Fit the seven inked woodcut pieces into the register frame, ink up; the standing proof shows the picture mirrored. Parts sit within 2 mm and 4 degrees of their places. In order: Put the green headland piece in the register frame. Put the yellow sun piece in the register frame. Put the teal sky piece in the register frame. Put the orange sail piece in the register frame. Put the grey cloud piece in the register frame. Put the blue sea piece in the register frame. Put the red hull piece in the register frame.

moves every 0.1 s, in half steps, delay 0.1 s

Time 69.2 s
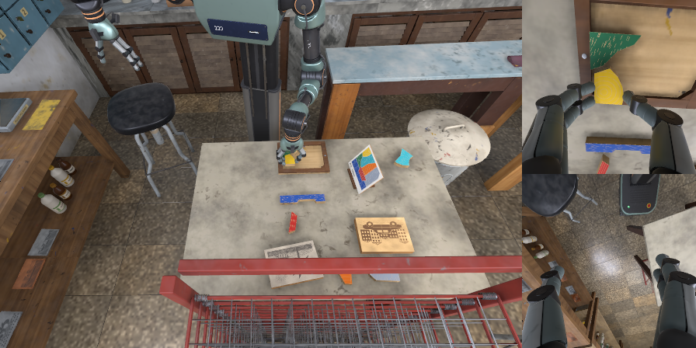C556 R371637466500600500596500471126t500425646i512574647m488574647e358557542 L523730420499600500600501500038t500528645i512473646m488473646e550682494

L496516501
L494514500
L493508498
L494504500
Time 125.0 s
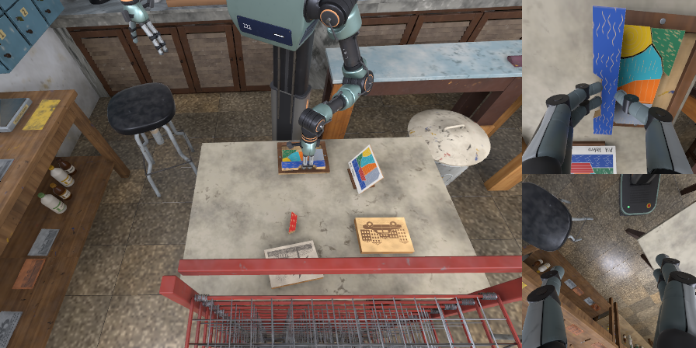C556 R391636492500600500584500446126t500425646i512574647m488574647e399557568 L539726418500600500499500600017t500517646i512483647m488483646e592675477

L508504608
L508504590
L507504561
L504502537
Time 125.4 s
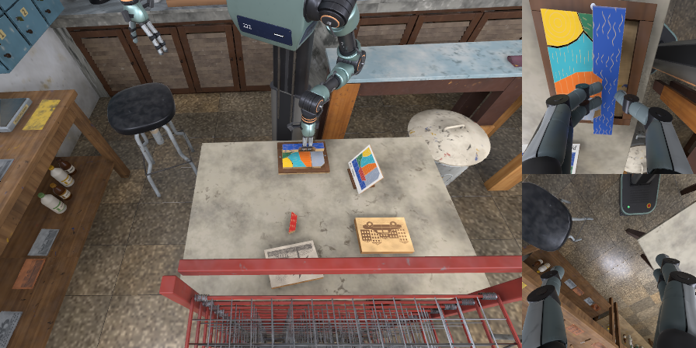C556 R390637492500600500584500446126t500425646i512574647m488574647e399556568 L541727442500600500499500600017t500517646i512483647m488483646e588669505

L503500516
hold
hold
hold
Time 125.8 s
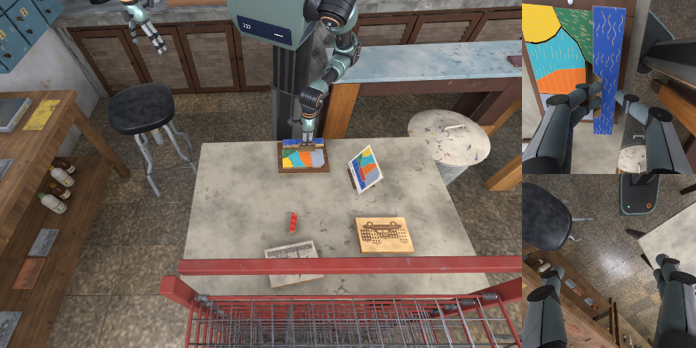C556 R390637492500600500584500446126t500425646i512574647m488574647e399557568 L541728447500600500499500600017t500517646i512483647m488483646e586667512

L499504501501502501500
L496508501
L497508500500502503500
L499506499
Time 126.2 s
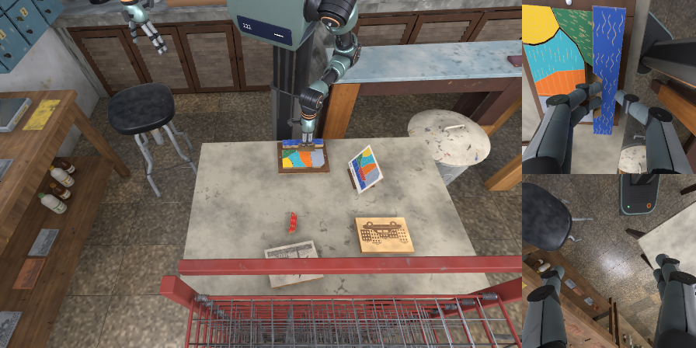C556 R390637492500600500584500446126t500425646i512574647m488574647e399557568 L541729447500600501500499600017t500517646i512483647m488483646e585667512

L503510500
L503512500
L501512499
L502508496
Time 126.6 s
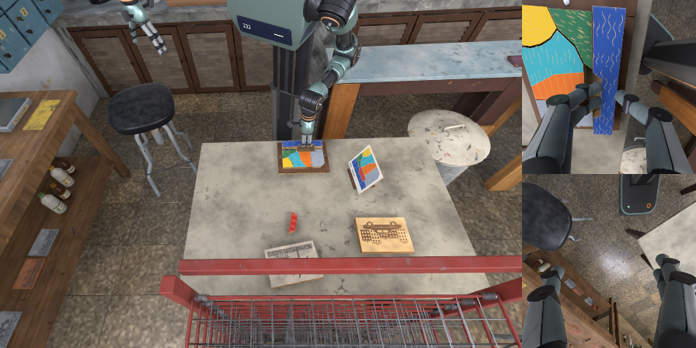C556 R390637492500600500584500446126t500425646i512574647m488574647e399557568 L541731447499600501500499600017t500517646i512483647m488483646e586667512

L502506496
L501506499
L503506500
L501508501
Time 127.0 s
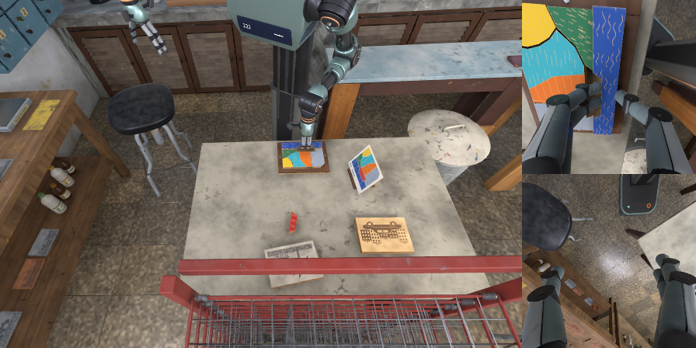C556 R390637492500600500584500446126t500425646i512574647m488574647e399557568 L540733446499600500500500600017t500517646i512483647m488483646e586668511

L503508503
L503504503
L503502503
hold
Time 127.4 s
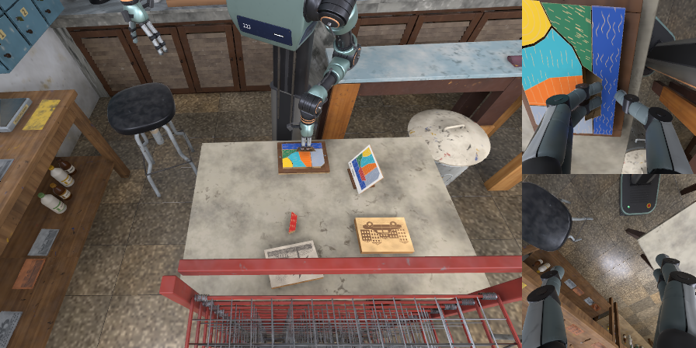C556 R390637492500600500584500446126t500425646i512574647m488574647e399557568 L540734446499600500500500600017t500517646i512483647m488483646e585668511

hold
hold
L501500501t500496499i500504499m500503499
Lt500501500i500501500m500501500
Lt500502500i500499500m500498500
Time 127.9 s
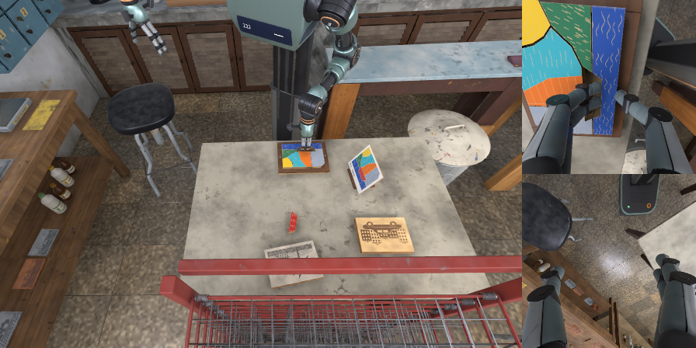C556 R390637492500600500584500446126t500425646i512574647m488574647e399557568 L540735446499600500500500600018t500517646i512483647m488482647e585668511

Lt500503500i500497500m500497500
Lt500503500i500496500m500496500
Lt500503500
Lm500499500
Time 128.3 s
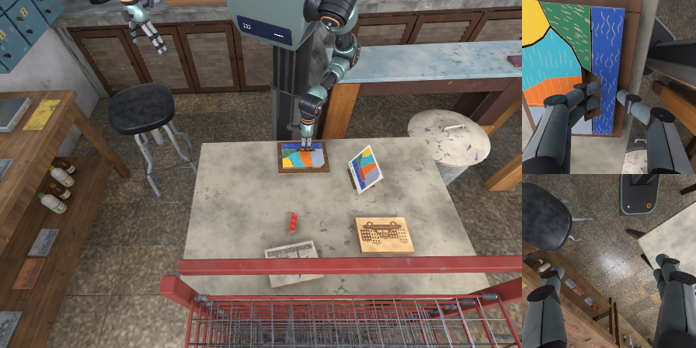C556 R390637492500600500584500446126t500425646i512574647m488574647e399557568 L540735446499600500500500600024t500520646i512479647m488479647e585668511

Lt500502500m500501500
L503494500
L503484500
L501472501i500500499
L501464501
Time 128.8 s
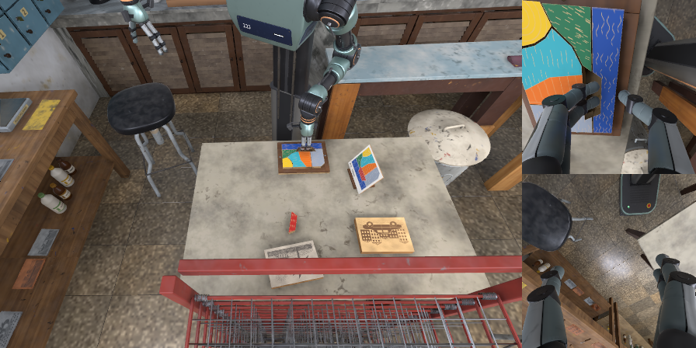C556 R390637492500600500584500446126t500425646i512574647m488574647e399557568 L540733446499600501500499600027t500522646i512478647m488479647e586667511

L503470500
hold
hold
Li500501500
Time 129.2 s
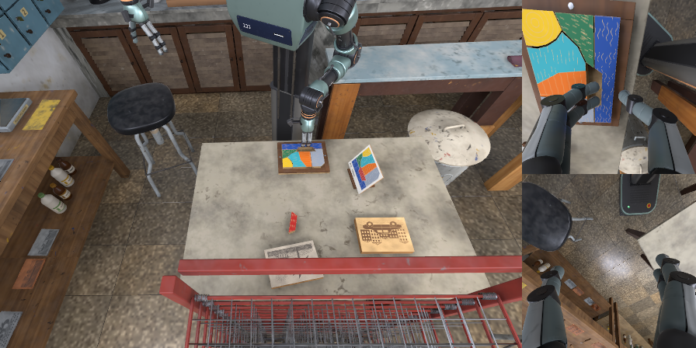C556 R390637492500600500584500446126t500425646i512574647m488574647e399557568 L540728446499600500500500600027t500522646i512478647m488479647e586667511

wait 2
L501498501i500499500m500499500
Lt500507502i500492502m500492502
Lt500524505i500476504m500475504
Lt500541503i500464503m500461503
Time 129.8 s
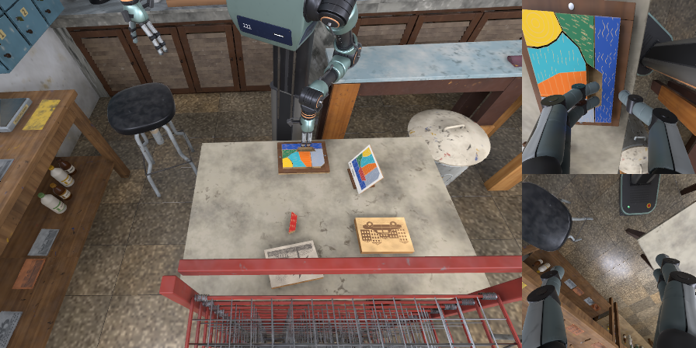C556 R390637492500600500584500446126t500425646i512574647m488574647e399557568 L540728446499600500500500600030t500524646i512477647m488477647e586667512

Lt500543498i500457498m500461499
Lt500529495i500469496m500471496
Lt500514495m500483496
hold
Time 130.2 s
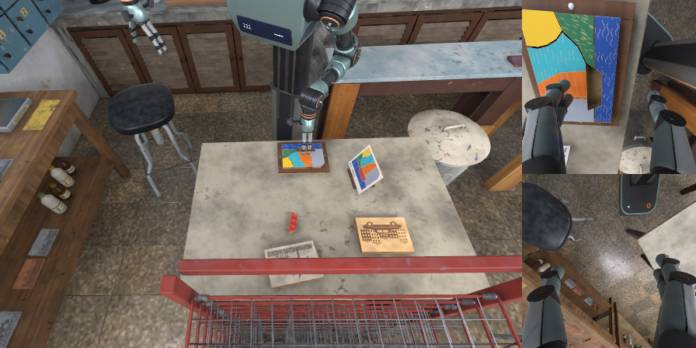C556 R390637492500600500584500446126t500425646i512574647m488574647e399557568 L540728446499600500500500600120t500570648i512432649m488434649e586667512

Lt500502499
L501500499t500496499i500503499m500503499
L500500492500504500500t500487500i500511499m500512499
L499498484500508500500t500487500i500511500
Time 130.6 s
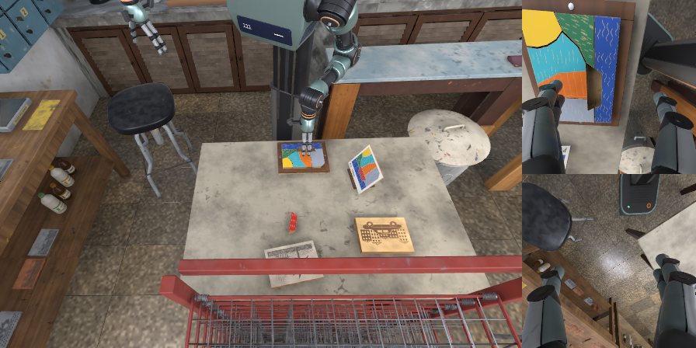C556 R390637492500600500584500446126t500425646i512574647m488574647e399557568 L540728446499600500500500600126t500573645i512428647m488427647e586667511

L497496470500516500500t500490500i500511500m500510500
L495496456500524500500t500494500i500512500m500512500
L492498443500532500500t500495500i500511500m500512500
L492498437500534500500t500495500i500511500m500511500
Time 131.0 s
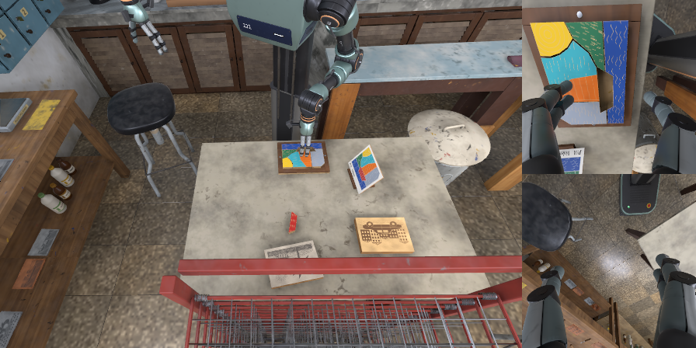C556 R390637492500600500584500446126t500425646i512574647m488574647e399557568 L539727440499600500512500599099t500559646i512443647m488442647e587671503

L491496433500536500500t500494500i500512497m500512497
L489496434500538500500t500493500i500512493m500512492
L489496437499536501500t500492500i500513487m500513487
L491496436499536501500t500491497i500511487m500511487
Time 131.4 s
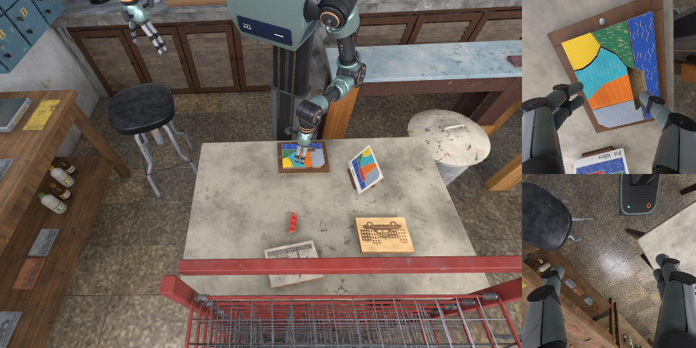C556 R390637492500600500584500446126t500425646i512574647m488574647e399557568 L536727426500600501538499592076t500552646i512459644m488459643e587676486

L491496436500536500500t500491494i500510491m500510492
L491496436500536500500t500491490i500509496m500509496
L491498436499536501500t500488487i500503499m500503499
L492498434497536500500t500489490i500504500m500503500
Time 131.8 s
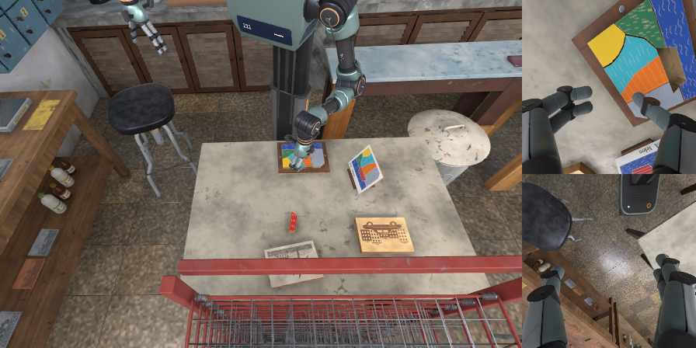C556 R390637492500600500584500446126t500425646i512574647m488574647e399557568 L534726412499600501561500579050t500540640i512472631m488473631e584678472

L491498436499536499500t500492494i500502500m500502500
L489498434500536500500t500494498
L489498434499536501500t500502503
L491498436497536500500t500502502i500503499m500503499
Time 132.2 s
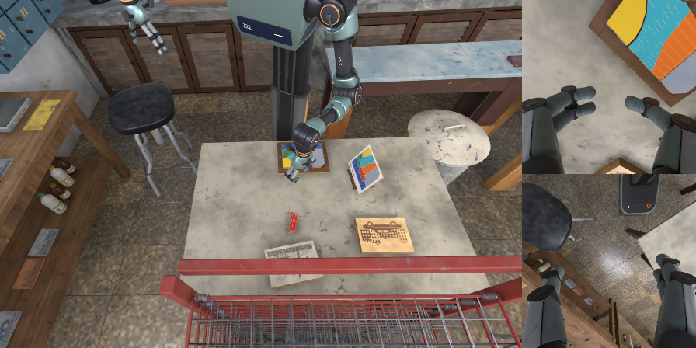C556 R390637492500600500584500446126t500425646i512574647m488574647e399557568 L531727397500600501581500559035t500528629i512476631m488475631e579679459

L491500436499536499500t500497499i500501500m500501500
L489500434500536500500
L489500437499536501500i500499500m500499500
L491500436499536501500m500499500
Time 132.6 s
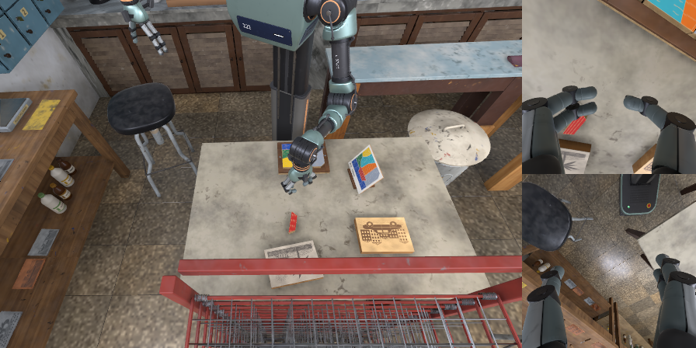C556 R390637492500600500584500446126t500425646i512574647m488574647e399557568 L528727383500600501594500535033t500527630i512477631m488477630e572677448

L491500436497536500500
L491500436497536500500
L491500436499538499500
L491500436500536500500
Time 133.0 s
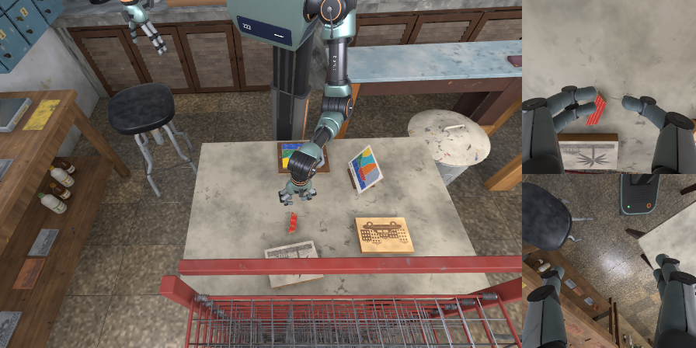C556 R390637492500600500584500446126t500425646i512574647m488574647e399557569 L525727369500600500600500509032t500525629i512476630m488476631e564674438

L490500444500530500500
L493500453497526500500
L495500470497520500500
L498498483499512501500
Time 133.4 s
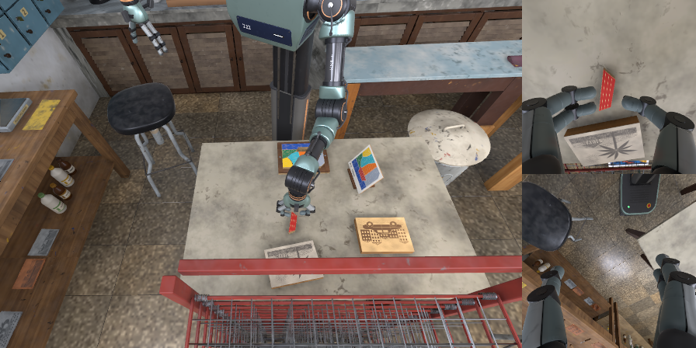C556 R390637492500600500584500446126t500425646i512574647m488574647e399557569 L523728356500600500599500485032t500525629i512476630m488476631e557669428

L502498493
hold
hold
hold
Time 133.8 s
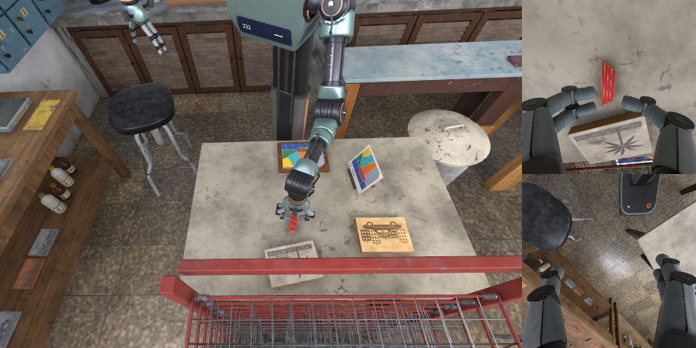C556 R391636492500600500584500446126t500425646i512574647m488574647e399557569 L522728353500600500598500480032t500525629i512476630m488476631e555668426

L500508500
L499520501
L499530501t500498499i500502499m500502499
L499534501t500500501i500500501m500501500
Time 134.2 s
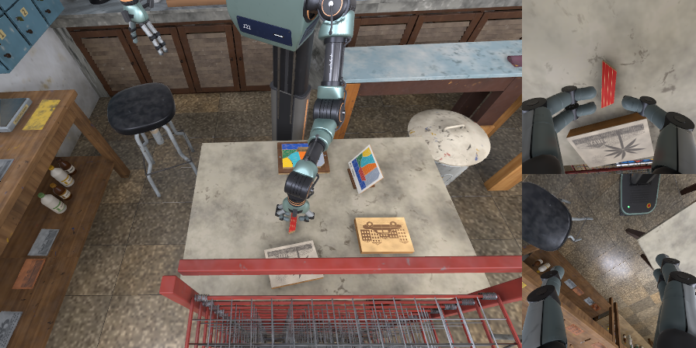C556 R390637492500600500584500446126t500425646i512574647m488574647e399557569 L522731353500600500598500480032t500525629i512476630m488476630e555668426

L500534500t500498500i500501500m500502500
L501530501t500497499i500502499
L501520501t500499500i500501500m500500501
L501512501
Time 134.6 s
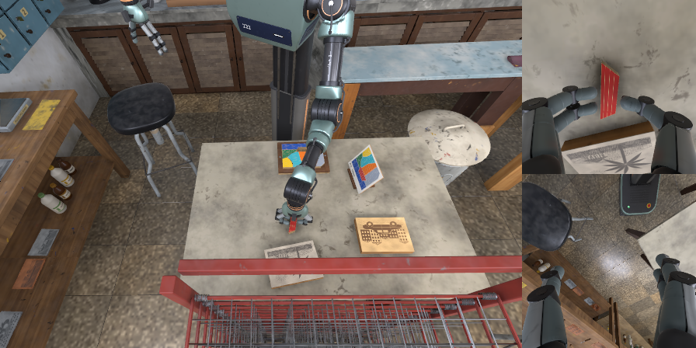C556 R390637492500600500584500446126t500425646i512574647m488574647e399557569 L522738353500600500598500480028t500523629i512478630m488478630e553667426

L501504501499500499500
hold
Lm500500499
Lt500497500i500504500m500505499
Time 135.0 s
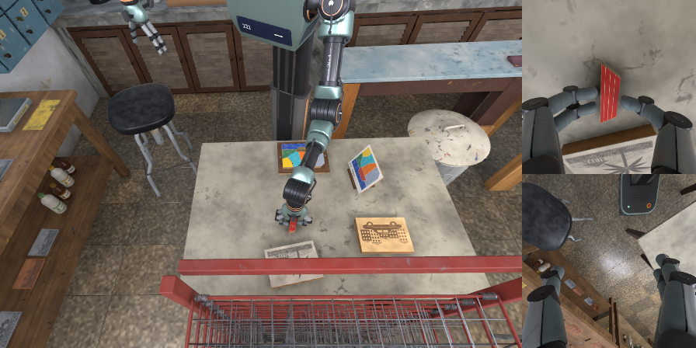C556 R390637492500600500584500446126t500425646i512574647m488574647e399557569 L522739353501600500598499480029t500523629i512478631m488477631e552667426

Lt500496500i500505500
Lt500496500i500505500m500505500
Lt500497500i500505500m500505500
Lt500497500i500505500m500505500
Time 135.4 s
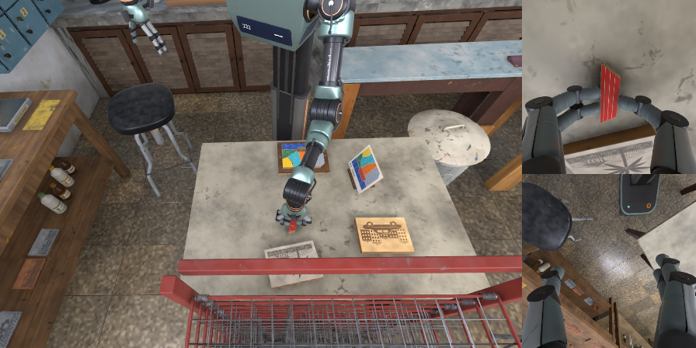C556 R390637492500600500584500446126t500425646i512574647m488574647e399557569 L522739353501600500598499480020t500519630i512482631m488482630e552667426

Lt500500499i500505500m500505500
Li500501499m500500499
Lt500498498i500501499m500500499
Li500500499
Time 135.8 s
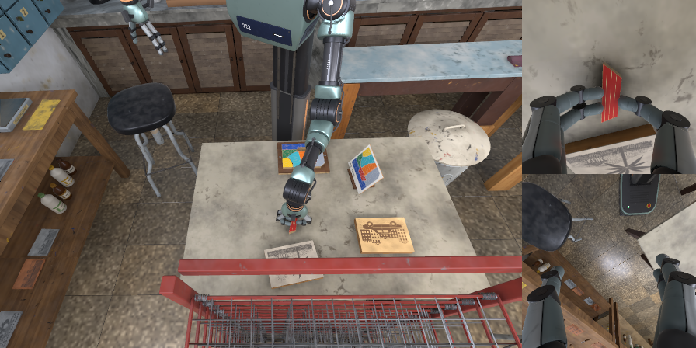C556 R390637492500600500584500446126t500425646i512574647m488574647e399557569 L522739353501600500598499480018t500520629i512485631m488485630e552667426

Lt500496499i500502500m500502500
hold
Li500503499m500503499
hold
L501498501
L501488501
L503474503
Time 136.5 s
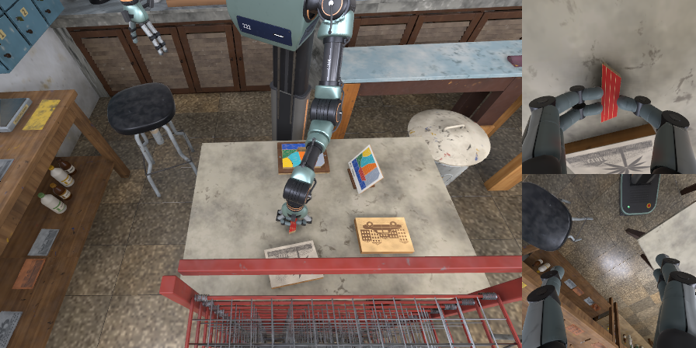C556 R390637492500600500584500446126t500425646i512574647m488574647e399557569 L522739353501600500598499480017t500519630i512485631m488485630e552667426

L506458513500494500500
L508448530500484500500
L512454556501468501500
L518468580501454501500
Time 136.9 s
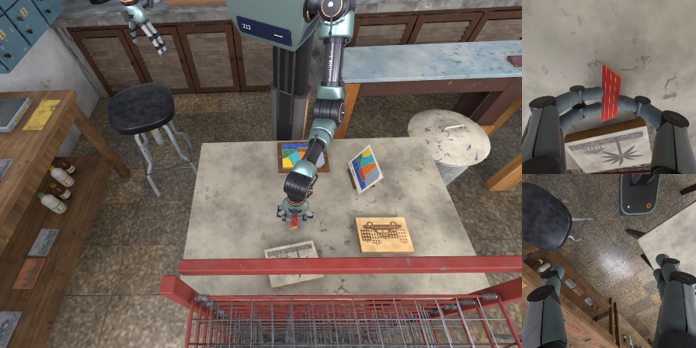C556 R390637492500600500584500446126t500425646i512574647m488574647e399557569 L522731356501600499599499486017t500519630i512485631m488485630e556669429

L524482599500444500500
L526490613500436500500
L529494619501430501500
L528496618503430500500
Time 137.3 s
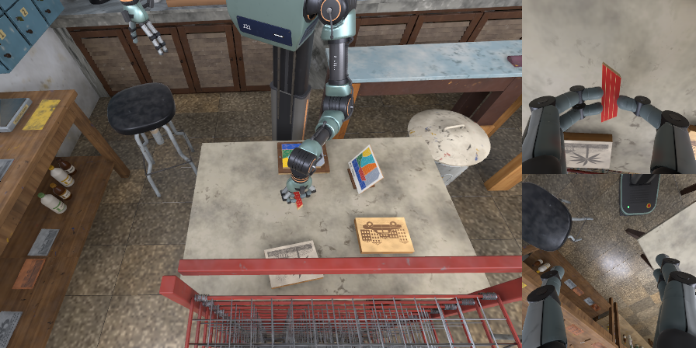C556 R390636492500600500584500446126t500425646i512574647m488574647e399557569 L528727379500600499595500532017t500519630i512485631m488485630e573677449

L528500615503432500500
L526502619501430501500
L526502619501430501500
L526502616501432501500
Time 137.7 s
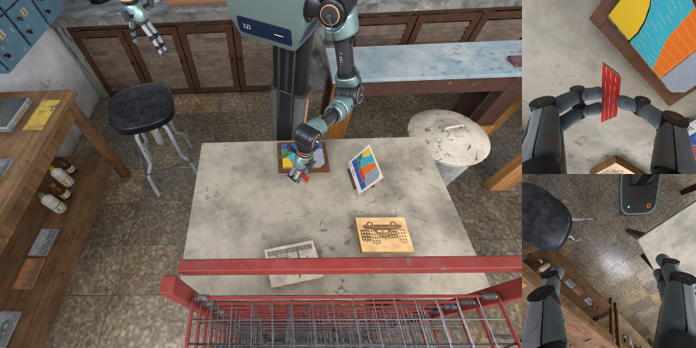C556 R390637492500600500584500446126t500425646i512574647m488574647e399557568 L533726401500600499571500570017t500519630i512485631m488485630e583678463

L528502618501432499500
L526504613501434499500
L524504602501440501500
L521502583501452501500
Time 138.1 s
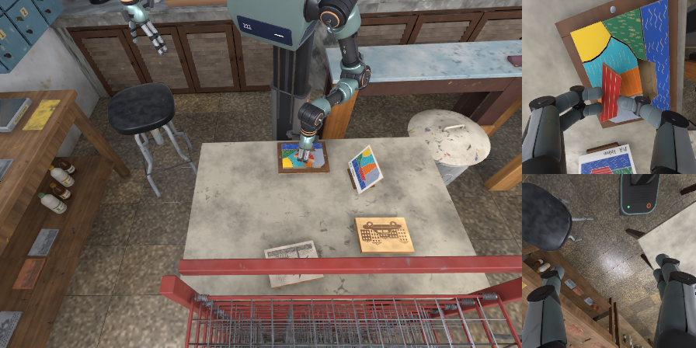C556 R391636492500600500584500446126t500425646i512574647m488574647e399557568 L539727426501600500529500596017t500519630i512485631m488485630e591674486

L514502557501466499500
L509502535501480499500
L505500514500492500500
L503500503
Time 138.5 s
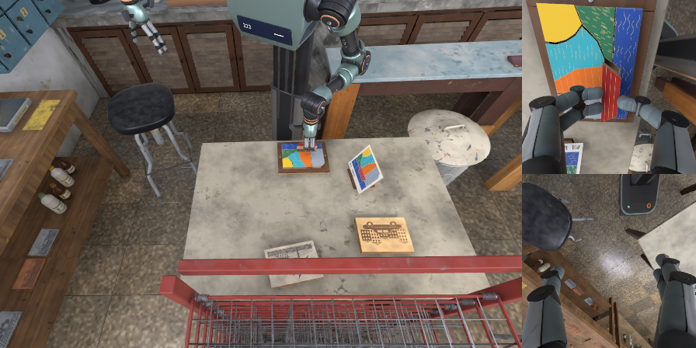C556 R390636492500600500584500446126t500425646i512574647m488574647e399556568 L543728440500600500502500600017t500519630i512485631m488485630e593669500

hold
hold
L500510500501500501500
L496522498504500502500
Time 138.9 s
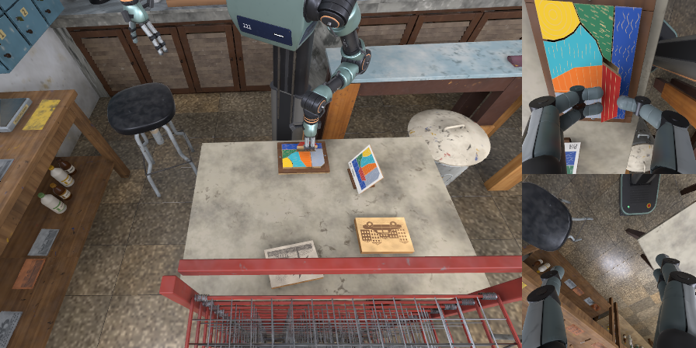C556 R390637492500600500584500446126t500425646i512574647m488574647e399557568 L543728440500600500501500600017t500519630i512485631m488485630e593669501

L496520498
L500510500
L503506500
L503506500
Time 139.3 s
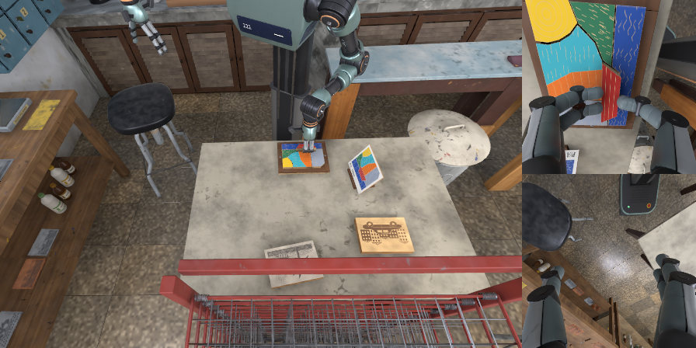C556 R390637492500600500584500446126t500425646i512574647m488574647e399557568 L542731439500600502501498600017t500519630i512485631m488485630e592670500

L501506501
L501506501
L501508501
L503510500
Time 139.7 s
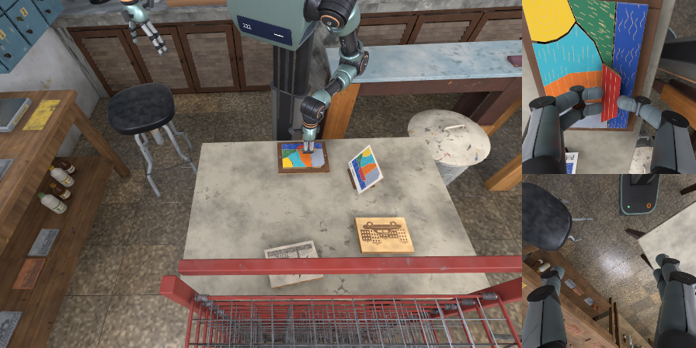C556 R390637492500600500584500446126t500425646i512574647m488574647e399557568 L542733440500600502501498600017t500519630i512485631m488485630e591670500

L503512500
L503512500
L500508500
L501506501
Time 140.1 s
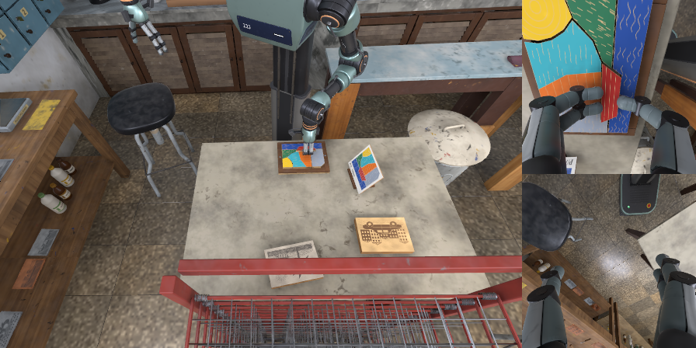C556 R390637492500600500584500446126t500425646i512574647m488574647e399557568 L542736440500600502501498600017t500519630i512485631m488485630e591670501

hold
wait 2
Lt500498499i500501500m500502499
Lt500500499i500501500m500501500
Lt500502500i500498500m500498500
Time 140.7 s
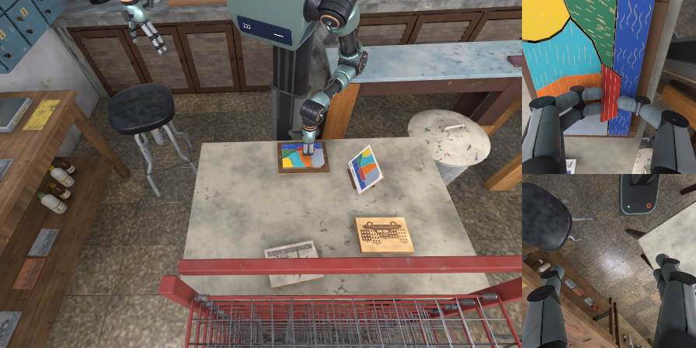C556 R390637492500600500584500446126t500425646i512574647m488574647e399557568 L542737440500600502501498600017t500519630i512485631m488485630e590670501

Lt500503500i500497500m500497500
Lt500503500i500496500m500496500
Li500497500m500497500
hold
